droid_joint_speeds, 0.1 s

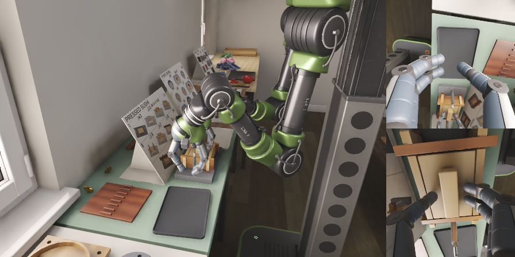R joints -44 5 112 -25 -87 -143, 427 52 884, -3 -1 -100, -100 -2 3, 41, tips 0 -29 145, 12 29 146, -12 28 146. L joints 41 2 139 24 -106 157, 376 422 1009, 0 0 -100, 100 6 0, 20, tips 0 19 145, 12 -18 146, -12 -18 147. Torso joints 621. Base. Camera 198 1061 1428, 23 -88 -41, -97 -25 0

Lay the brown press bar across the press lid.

[-0.01, 0.04, 0.11, 0.00, -0.14, -0.05, 0.67, 0.000, 0.000, 0.000, 0.000, 0.000, 0.000, 0.000, 0.000, 0.000, 0.00, 0.00, 0.00, 0.00, 0.00, 0.00, 0.84, 0.000, 0.000, 0.000, 0.000, 0.000, 0.000, 0.000, 0.000, 0.000, 0.000, 0.000, 0.000, 0.00]
